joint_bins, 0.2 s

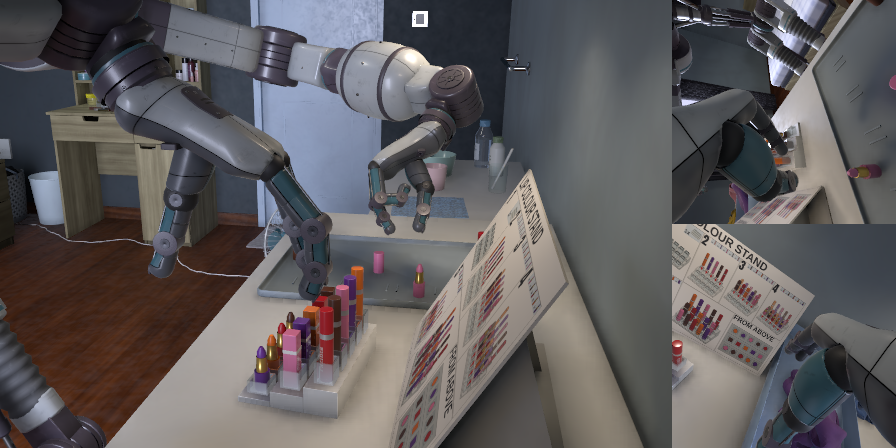R joints 106 76 -85 136 -127 72 -114, 581 -280 253, 0 0 -100, 100 0 0, 119, tips 21 -14 152, 30 130 154, 6 130 155. L joints 90 56 -75 88 128 -85 -146, 665 235 146, 22 -58 -78, 94 35 0, 14, tips 22 -34 153, 23 -82 155, 9 -54 93. Torso joints 475. Base. Camera 793 -796 462, -22 93 -30, 97 23 0

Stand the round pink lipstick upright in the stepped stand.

128 128 128 128 127 128 129 255 128 128 128 128 128 128 128 128 128 128 117 125 102 120 106 105 30 128 128 128 128 128 128 128 128 128 129 128 128 128
